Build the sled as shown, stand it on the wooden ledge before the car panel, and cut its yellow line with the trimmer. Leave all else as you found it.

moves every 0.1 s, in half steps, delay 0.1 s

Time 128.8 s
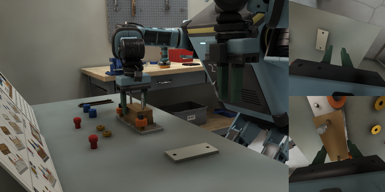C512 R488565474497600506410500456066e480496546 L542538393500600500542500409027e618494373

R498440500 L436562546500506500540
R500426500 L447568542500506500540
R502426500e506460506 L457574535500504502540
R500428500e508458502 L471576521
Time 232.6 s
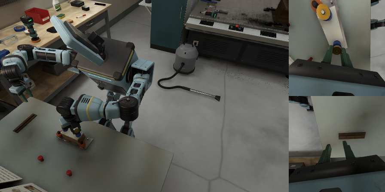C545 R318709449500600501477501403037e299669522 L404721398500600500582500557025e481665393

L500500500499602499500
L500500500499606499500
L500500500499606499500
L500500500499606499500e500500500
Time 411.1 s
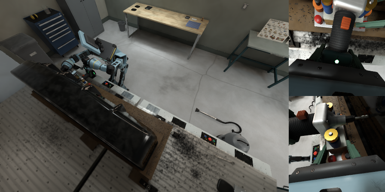C560 R286772464568563461450500413056e239762558 L314764483482595476421500561070e395732475

R473504507 L478500496
R471504509 L477500498
R471504509 L476498500
R471504509 L476498500
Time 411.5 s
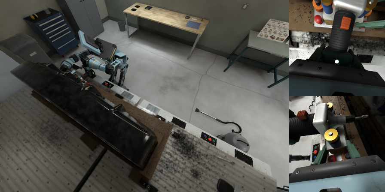C560 R283772466568563461450500413056e237763560 L311764484482595476421500561070e392731475

R471504509 L477498498
R471504509 L477500498
R471504509 L477500498
R471504509e488494516 L477498498
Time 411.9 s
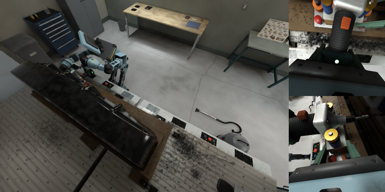C560 R279772468568563461450500413056e236763562 L307764486482595476421500561070e388731476

R471504509 L477498498
R471504509 L477498498
R471504509 L475500497
R471504509 L475500497
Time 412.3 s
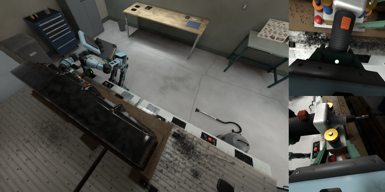C560 R276772470568562461450500413056e234762564 L304764488482595476421500561070e385730478

R471504509 L475500497
R471504509 L475500497
R471504509 L477498498
R471504509 L477498498
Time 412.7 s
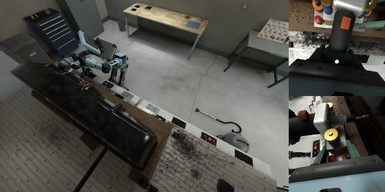C560 R272772472568562461450500413056e232763566 L300764490482595476421500561070e381730479

R471504509 L475500497
R471504509 L475500497
R471504509 L475500497
R473504507 L477500498
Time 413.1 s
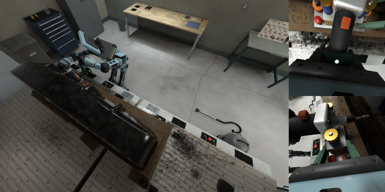C560 R269772474568562461450500413056e231763568 L296764492482595476421500561070e378730481

R471504509 L477500498
R471504509 L475500497
R471504509 L475498497
R471504509 L475498497
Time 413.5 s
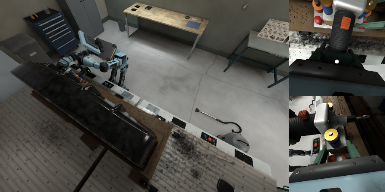C560 R265772476568562461450500413056e230764570 L293764494482595476421500561070e374730483

R471504509 L476500495
R471504509 L478500496
R471504509 L475500497
R471504509 L475500497
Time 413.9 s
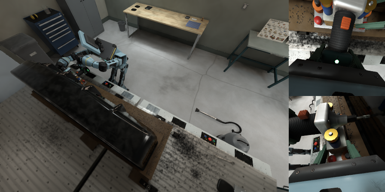C560 R262772478568563461450500413056e229764572 L290764496482595476421500562070e371730485

R471504509 L475500497
R473504507e493492513 L476500495
R474504509 L478500496
R471504509 L475500497
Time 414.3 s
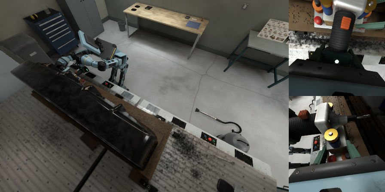C560 R259772480568562461450500413056e228764574 L286764498482595476421500561070e367729487

R471504509 L475500497
R471504509 L475500497
R474504509 L476500495
R475504507 L479500495
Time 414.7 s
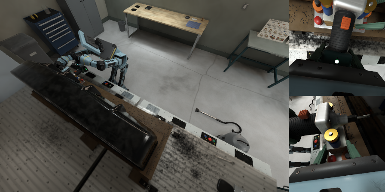C560 R255772482568562461450500413056e227763576 L282764500482595476421500561070e364729489

R478504506 L480500493
R482504504
hold
L492500487
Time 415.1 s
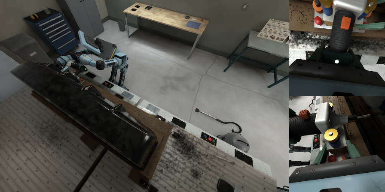C560 R253772483568562461450500413056e226764577 L280764501482595476421500561070e362729491

hold
hold
hold
R491504499 L495500487 B500499500
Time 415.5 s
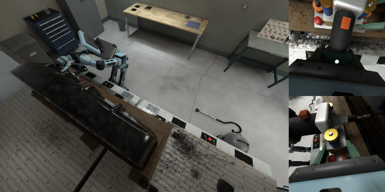C560 R253772483568562461450500413056e226764577 L280764501482595476421500561070e362729491

R492504497 L496500485 B500498500
R495504497 L499500484 B500497500
R496504495 L500500483 B500496500
R497504493 L502500484 B500495500
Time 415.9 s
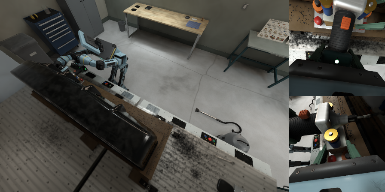C560 R253772483568562461450500413056e226764577 L281764501482595476421500561070e362729491

R499504494 L503500482 B500495500
R500504493 L503500482 B500494500
R501504491 L506500482 B500493500
R503504492 L507500480 B500492500
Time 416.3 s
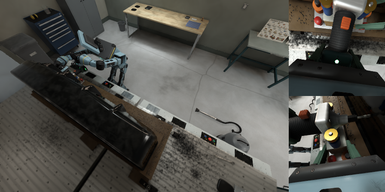C560 R253772483568562461450500413056e224764577 L281764501482595476421500561070e362729490

R504504491 L507500480 B500492500
R505504489 L510500480 B500491500
R507504490 L511500478 B500491500
R508504489 L511500478498500499500e519496491 B500490500
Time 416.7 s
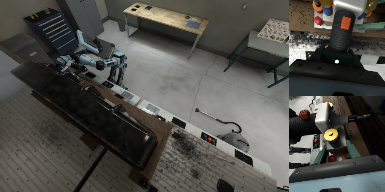C560 R253772483568562461450500413056e222764577 L281764501481595476421500561070e362730490

R509504487 L514500478e520498490 B500489500
R512504487 L515500476e521500488 B500488500
R512504487 L515500476e521502488 B500488500
R513504485 L517500476e524502488 B500487500
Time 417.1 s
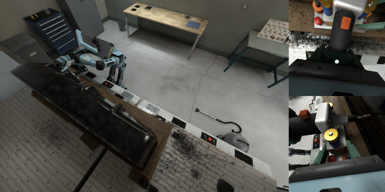C560 R253772483568562461450500413056e219764577 L281764501482595476421500562070e362729490

R515504486 L517500476e524502488 B500487500
R515504486 L517500476e523500489 B500486500
R516504484 L520500475e525500489 B500486499
R517504483 L520500475e527504487 B500485499
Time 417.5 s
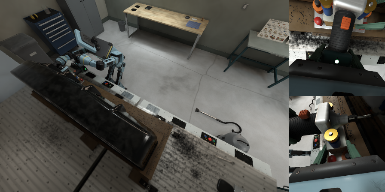C560 R253772483568562461450500413056e216764578 L281764501482595476421500562070e362730490

R517504483 L520500475e527506487 B500485500
R516504484 L520500475e528502488 B501484500
R519504484 L521500474e528504488 B501484500
R517504483 L521500474e531506488 B500484500
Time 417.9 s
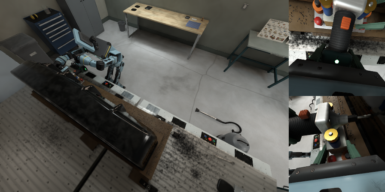C560 R253772483568562461450500413056e212763578 L281764501481595476421500562070e362730491

R518504481 L521500474e530504489 B500484500
R518504481 L523500472e529502491 B500483500
R518504481 L523500472e530500492 B500483500
R518504481 L523500472e530502492 B500483500
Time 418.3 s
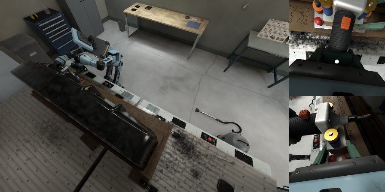C560 R253772483568562461450500413056e208763578 L280764501481595476421500562070e362731492

R520504482 L524500473e530504492 B500483499
R520504482 L524500473e530506492 B500483500
R518504481 L524500473e530506492 B500483500
R518504481 L524500473e527508493 B500483500
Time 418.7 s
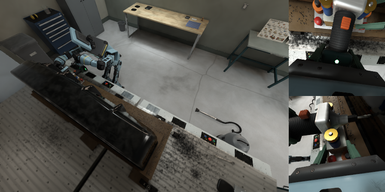C560 R253772483568562461450500413056e205762577 L280764501481595476421500562070e362732494

R521504481 L524500473e531504495 B500483500
R520504482 L524500473e530502497 B500483500
R520504482 L523500475e528506495 B500483500
R520504482 L523500475e528508495 B500483500
